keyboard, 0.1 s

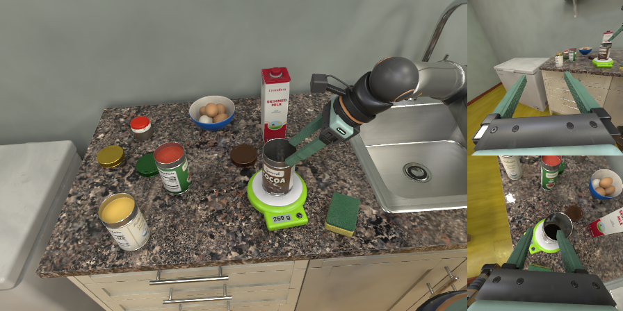R 100 445 436, -58 80 16, 26 0 96, 49. L -50 410 -236, -53 7 84, 85 7 53, 80. Camera 648, -4 72 69, 100 6 0

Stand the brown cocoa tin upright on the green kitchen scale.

R> d11 r16 s3
